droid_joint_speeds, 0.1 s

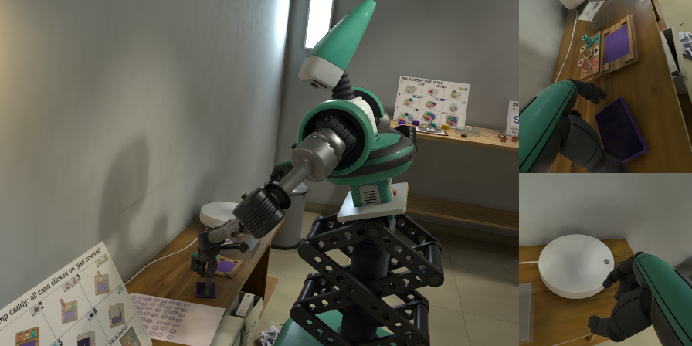R joints -47 44 41 128 -131 34 -131, 391 -416 206, 22 37 -90, 85 -53 -1, 28, tips 15 17 124, 15 77 125, 6 43 74, -10 41 66, -22 39 59. L joints 56 53 -83 97 64 -23 -24, 452 140 29, 5 3 -100, -42 91 0, 96, tips 15 11 123, 24 -104 124, 6 -105 125, -10 -40 66, -21 -39 59. Torso joints 99. Base. Camera -69 1556 831, 25 -93 -27, -95 -29 10

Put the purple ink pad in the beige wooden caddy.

[0.00, 0.00, 0.00, 0.00, 0.00, 0.00, 0.00, 0.71, 0.000, 0.000, 0.000, 0.000, 0.000, 0.000, 0.000, 0.000, 0.000, 0.000, 0.000, 0.000, 0.000, 0.000, 0.000, -0.01, -0.10, -0.03, -0.18, 0.10, 0.07, -0.14, 0.00, 0.000, 0.000, 0.000, 0.000, 0.000, 0.000, 0.000, 0.000, 0.000, 0.000, 0.000, 0.000, 0.000, 0.000, 0.000, 0.000, 0.000, 0.000, 0.00]
